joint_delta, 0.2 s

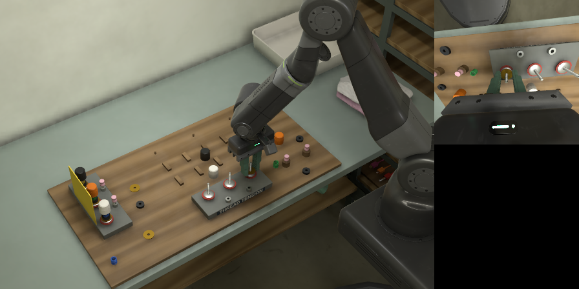R joints -41 43 105 0 33 41, 411 215 842, 0 -1 -100, 0 100 -1, 25. Torso joints 465. Base. Camera -524 936 2091, 59 -39 -70, -55 -83 0

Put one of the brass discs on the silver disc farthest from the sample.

R501505502502488497515 B500500500
